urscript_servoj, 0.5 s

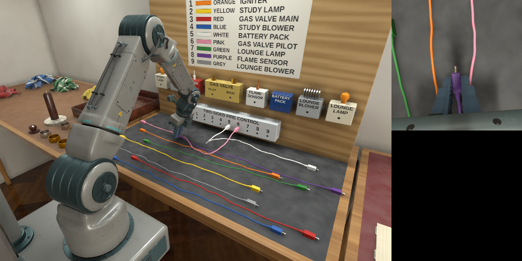R joints -11 40 0 98 32 42 -102, 588 184 25, 1 37 -93, 100 -2 0, 12. Torso joints 454. Base. Camera -131 -440 528, 72 52 -46, 57 -82 -3
servoj([-0.1861, 0.7014, 0.0062, 1.7120, 0.5669, 0.7270, -1.7864])
rq_move(228)
set_torso([0.454])
set_base([0.000, 0.000, 0.0000])

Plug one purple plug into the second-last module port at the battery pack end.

servoj([-0.2024, 0.5551, -0.1376, 1.7530, 0.6167, 0.7533, -1.5317])
rq_move(255)
set_base([0.000, 0.000, -0.0003])
